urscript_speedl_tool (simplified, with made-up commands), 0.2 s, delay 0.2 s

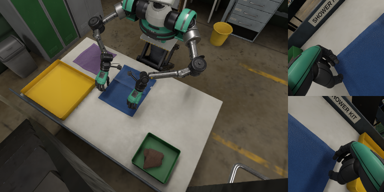R -259 980 641, 1 100 2, -43 2 -90, 32, tips 15 24 124, 21 70 125, 4 71 125, -13 71 122, -28 73 109. L -59 976 516, 5 100 6, 63 -8 77, 30, tips 15 -26 124, 21 -70 125, 4 -71 125, -13 -71 122, -27 -73 109. Base. Camera 1044, 1 86 50, 100 -1 0

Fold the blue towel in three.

right: speedl(in_tool([-0.003, 0.069, 0.000, 0.04, -0.01, 0.03]), a=5)
right: rq_move(168)
right: set_thumb([0.000, 0.000, 0.000])
right: set_index([0.000, 0.000, 0.000])
right: set_middle([0.000, 0.002, 0.005])
right: set_ring([0.000, 0.000, 0.000])
right: set_little([0.000, 0.000, 0.000])
left: speedl(in_tool([-0.006, -0.058, 0.007, 0.03, 0.00, -0.07]), a=5)
left: rq_move(170)
left: set_thumb([0.000, 0.000, 0.000])
left: set_index([0.000, 0.000, 0.000])
left: set_middle([0.000, 0.000, 0.000])
left: set_ring([0.000, 0.000, 0.000])
left: set_little([0.000, 0.000, 0.000])
set_base([0.000, 0.000, 0.00])
